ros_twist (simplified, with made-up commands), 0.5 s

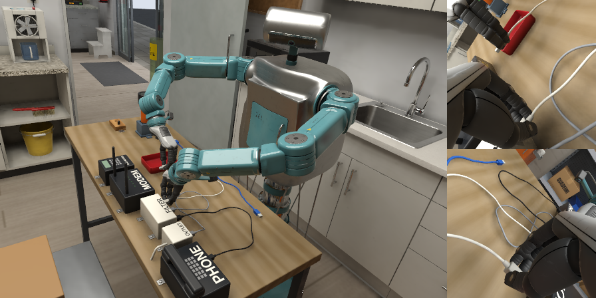R 501 -95 928, 11 7 -99, -10 99 6, 8, tips 16 36 124, 21 59 125, 5 59 125. L 559 53 894, 14 -5 -99, 12 99 -3, 6, tips 15 -37 124, 19 -58 125, 4 -59 126. Base. Camera 941 794 1520, -54 -70 -46, -82 57 10

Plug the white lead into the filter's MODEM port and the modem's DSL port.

right_twist: {linear: {x: 0.000, y: 0.000, z: 0.000}, angular: {x: 0.00, y: 0.00, z: 0.00}}
right_gripper: {position: 0.000}
right_thumb: {thumb_x: 0.000, thumb_y: 0.000, thumb_z: 0.000}
right_index: {index_x: 0.000, index_y: 0.000, index_z: 0.000}
right_middle: {middle_x: 0.000, middle_y: 0.000, middle_z: 0.000}
left_twist: {linear: {x: 0.046, y: 0.016, z: 0.005}, angular: {x: 0.00, y: 0.00, z: 0.00}}
left_gripper: {position: 0.000}
left_thumb: {thumb_x: 0.002, thumb_y: -0.013, thumb_z: -0.012}
left_index: {index_x: -0.001, index_y: 0.008, index_z: -0.006}
left_middle: {middle_x: 0.001, middle_y: 0.007, middle_z: -0.003}
cmd_vel: {linear: {x: -0.001, y: 0.000}, angular: {z: 0.000}}
